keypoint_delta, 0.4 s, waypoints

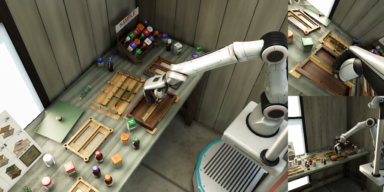R 49 1217 925, 8 99 -6, -85 10 51, 0, tips 20 56 176, 32 76 177, 7 74 177, -14 61 79, -31 60 72. Base. Camera 1288, -1 78 62, 100 1 0

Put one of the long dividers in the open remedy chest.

R526502482462504526462496526t501530488i497486494m500484491r500500500l501500500 B500500500
